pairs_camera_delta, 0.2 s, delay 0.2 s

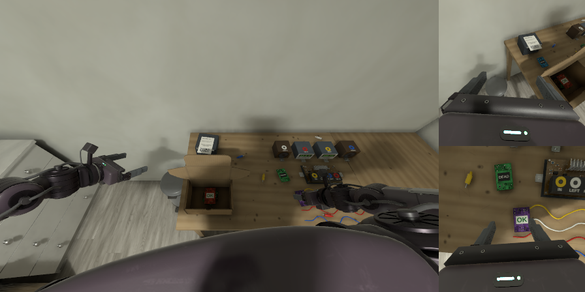R 381 221 666, -6 27 96, 99 -13 10, 72. L -337 64 581, 39 -15 91, 86 41 -30, 110. Base. Head -10 53. Camera 1548, 0 -60 -80

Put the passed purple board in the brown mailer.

R: position x=+24 y=+8 z=+18 rotation rx=-1.1 ry=+0.0 rz=-0.2 | L: position x=+1 y=+0 z=+0 rotation rx=+0.0 ry=+0.0 rz=+0.0
